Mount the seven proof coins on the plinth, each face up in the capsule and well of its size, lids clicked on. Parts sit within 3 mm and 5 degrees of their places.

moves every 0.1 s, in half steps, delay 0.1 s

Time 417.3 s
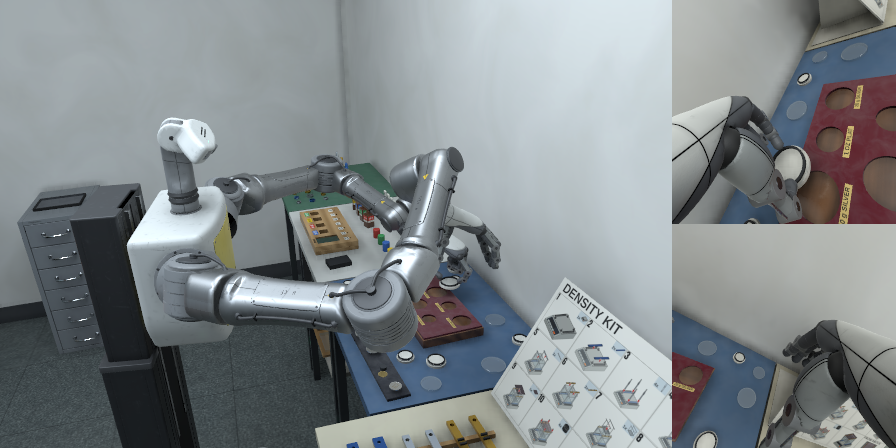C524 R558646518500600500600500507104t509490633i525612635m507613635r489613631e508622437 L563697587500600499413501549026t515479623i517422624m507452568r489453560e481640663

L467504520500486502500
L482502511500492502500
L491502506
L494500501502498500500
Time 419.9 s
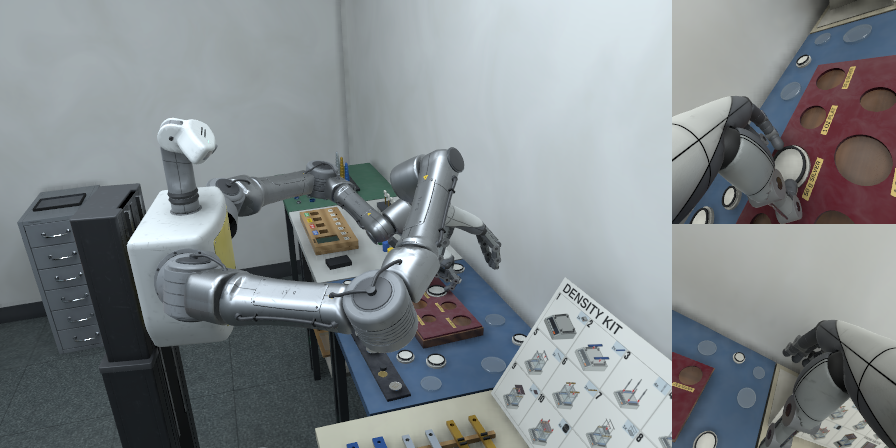C524 R558646518500600500600500507104t509490633i525612635m507613635r489613631e508622437 L557704588500600499408500540026t515480623i517422624m507452568r489453560e476646667

L507466516500496500500t499502500i499496500m500501506r500502505
L524466542500490498500r500503507
L540474567501486496500m500500507r500503507
L549488583501482496500m499500507r500501506e490488510
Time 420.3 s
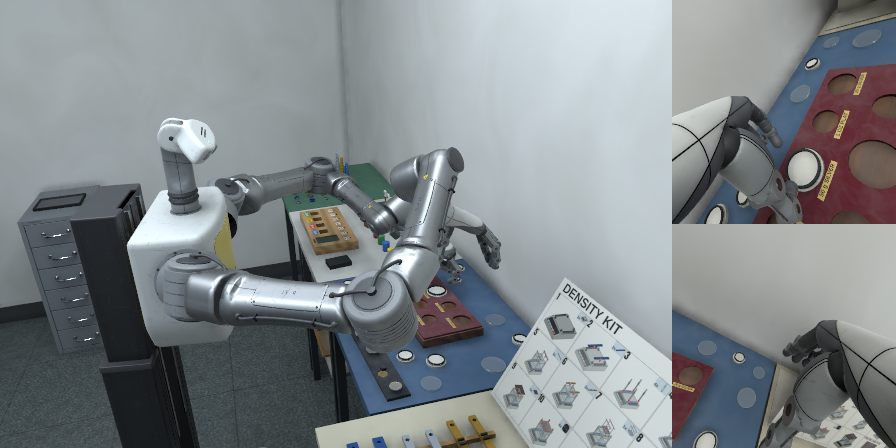C524 R558646518500600500600500507104t509490633i525612635m507613635r489613631e508622437 L559699592500600499407500537030t514482623i516418624m507453573r489455565e475642668

L549502583499482496500e490496508
L543510574501484494500e493506505
L535512562501486494500m500500501r500500501e500510500
L522510541501490496500
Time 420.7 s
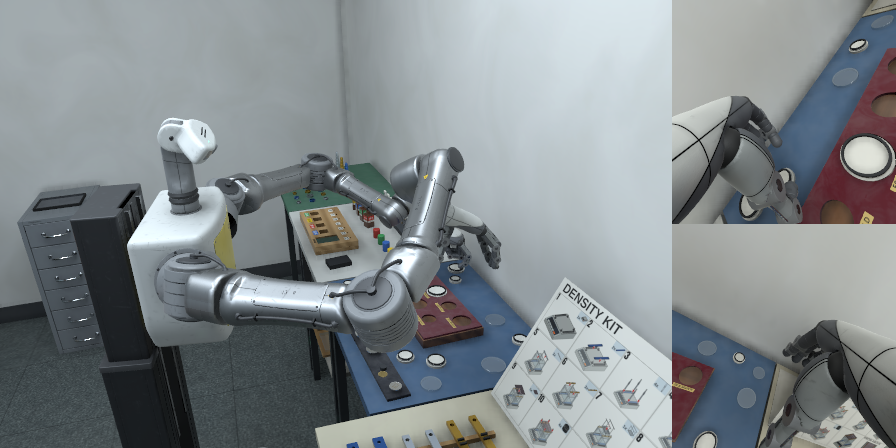C524 R558646518500600500600500507104t509490633i525612635m507613635r489613631e508622437 L569698609503600499403503526030t514482623i516417624m506453579r489456570e472641671

L515504525500494498500
L507500514500496498500
L503500507
L499500504
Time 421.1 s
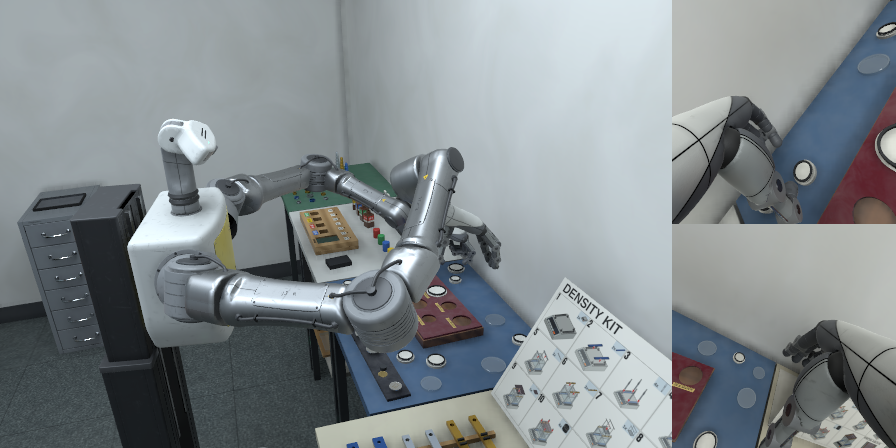C524 R558646518500600500600500507104t509490633i525612635m507613635r489613631e508622437 L573700616504600499402504521030t514482623i516417624m506453580r489456571e472642671

hold
hold
L498498498
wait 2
L498502498t500498500i500502500
L499508496t501495500i501505500
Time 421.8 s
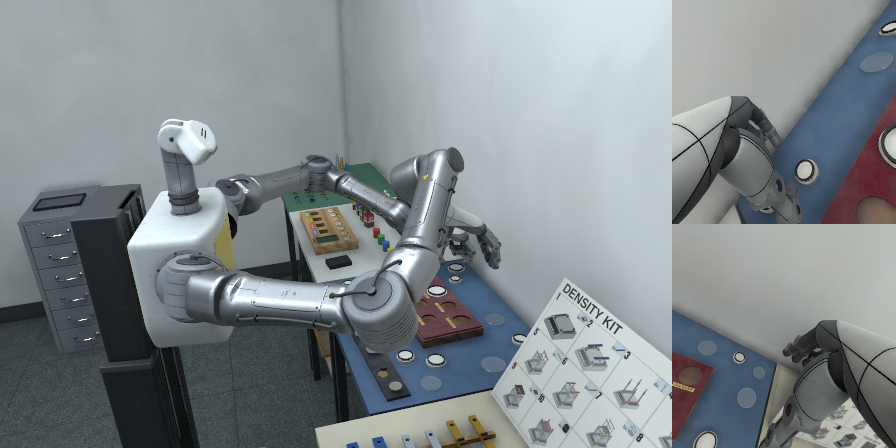C524 R558646518500600500600500507104t509490633i525612635m507613635r489613631e508622437 L574701616505600499402505520030t514482623i516417624m506453580r489456571e472642671

Lt501492500i501508500
L498504498t502491500i501505500
L499510496i500505500
L500522492t500501499i501505499
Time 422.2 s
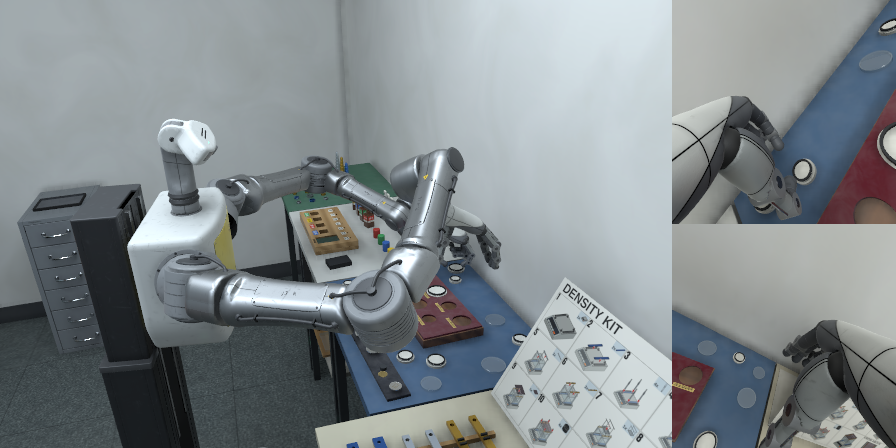C524 R558646518500600500600500507104t509490633i525612635m507613635r489613631e508622437 L574702616505600499402505520020t515475623i517424624m506453580r489456571e472643671

L502532492t500499498i501508498m500500498r500500498
L501534494t500500499i500501500m500500501r500500501
L499528496t500496500i500501500m500500501r499500500
L498518500500498500500t500500501i500498501r500500501
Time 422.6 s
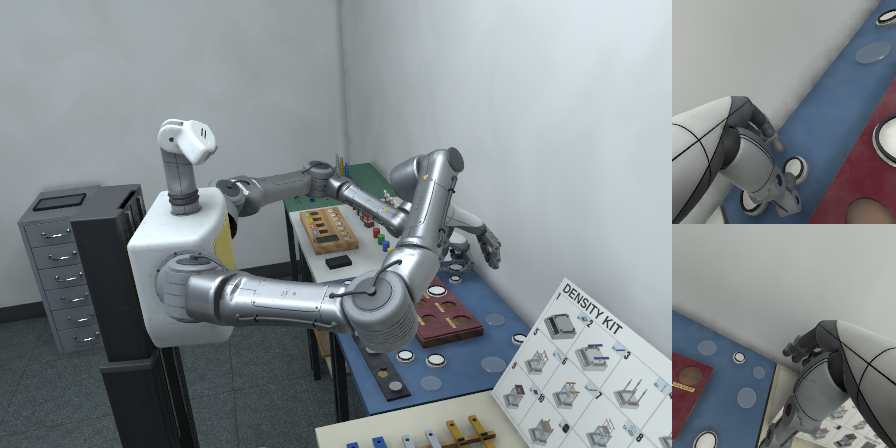C524 R558646518500600500600500507104t509490633i525612635m507613635r489613631e508622437 L574708615505600499402505520015t516473621i518430623m507453579r489456570e473647669

L498508500
L498504498t500500501
Lt500499500
hold
